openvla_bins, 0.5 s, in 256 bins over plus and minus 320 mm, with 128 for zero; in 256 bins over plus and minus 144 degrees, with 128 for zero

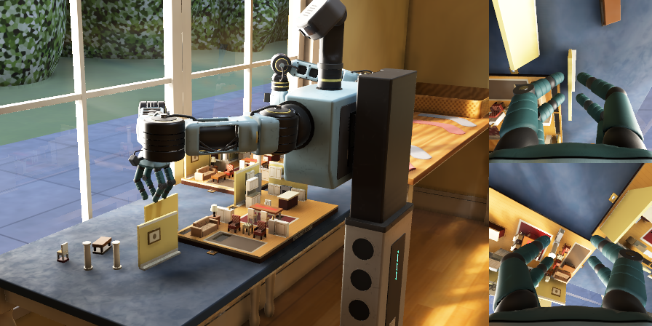R 117 -117 2195, -2 96 27, -4 26 -96, 57, tips 19 -36 131, 19 37 131, -19 36 131, -19 -36 131. L -243 85 1734, -1 96 27, -85 -15 50, 18, tips 19 17 131, 19 -17 131, -19 -17 131, -19 17 131. Base. Camera 671, 1 -96 -27

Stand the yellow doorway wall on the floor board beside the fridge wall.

128 128 128 128 128 128 130 128 128 128 128 128 128 128 128 128 128 128 128 128 133 129 128 128 128 40 128 128 128 128 128 128 128 128 128 128 128 128 128 128 128
